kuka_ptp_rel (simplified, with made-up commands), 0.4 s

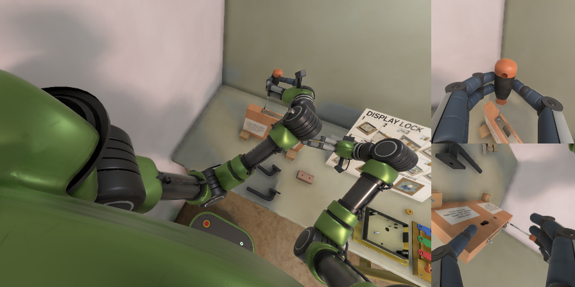R joints 12 13 111 32 -104 -104, 548 -138 232, 6 91 -41, -47 39 79, 90, tips 0 -54 145, 12 53 147, -12 53 146. L joints -37 20 112 -47 -68 135, 631 65 378, 64 72 -29, 75 -66 0, 25, tips 0 22 145, 12 -20 145, -12 -20 146. Torso joints 637. Base. Camera 92 28 825, 43 22 -88, 46 -89 0

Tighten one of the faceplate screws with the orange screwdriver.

R: PTP_REL {A1 -0.06, A2 0.01, A3 0.01, A4 -0.04, A5 0.00, A6 0.04}
R: GRIP(89.5)
L: PTP_REL {A1 5.55, A2 -7.70, A3 10.40, A4 23.09, A5 6.83, A6 -16.67}
L: GRIP(10.6)
